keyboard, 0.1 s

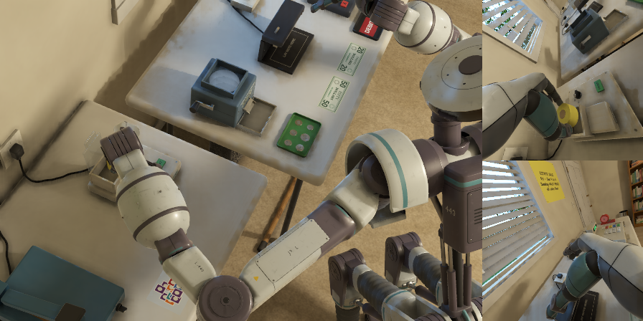R 365 1331 1557, -80 53 27, 24 -14 96, 119, tips 21 -14 152, 30 130 154, 6 130 155. L -192 1522 1044, -30 95 4, -10 1 -99, 31, tips 21 -23 153, 22 -93 154, 8 -56 78. Camera 1677, 8 82 57, 100 -9 0

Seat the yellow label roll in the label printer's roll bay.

L> a6 f2 w1 x15
